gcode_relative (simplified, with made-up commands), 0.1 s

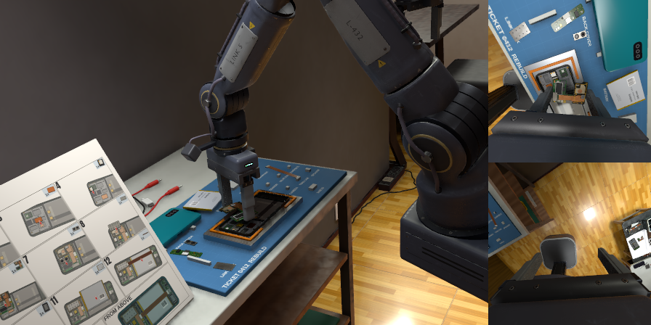R 438 -182 265, 0 0 -100, 0 -100 0, 110. L 405 376 51, 0 0 -100, 100 0 0, 65. Base. Camera -434 877 557, 78 -49 -39, -57 -82 -10

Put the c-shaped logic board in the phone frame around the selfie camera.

T2 G91 G1 X-7.3 Y3.4 Z-1.0 A0.0 B0.0 C5.8 S63.1
